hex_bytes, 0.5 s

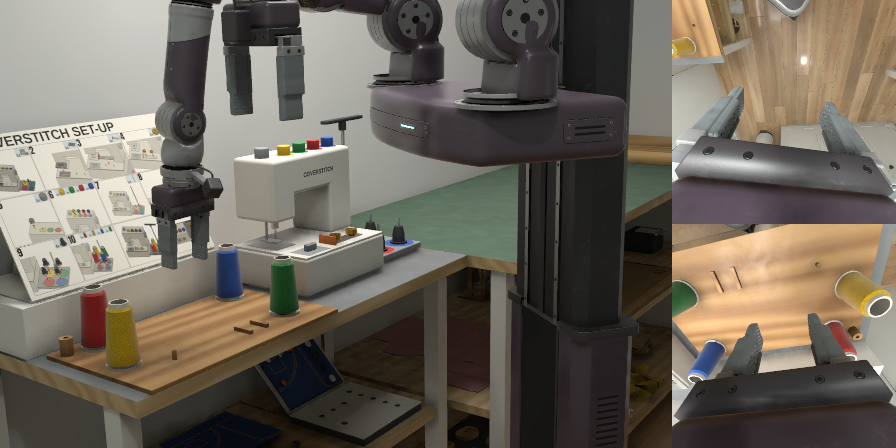R -261 378 1437, -5 100 4, -61 1 -79, 58. L -88 105 1089, 0 100 0, 63 0 -78, 94. Base. Camera 537, -1 23 97, 100 3 0

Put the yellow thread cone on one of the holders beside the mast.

7E3D698618005847F56357F980C802800800800000800800800
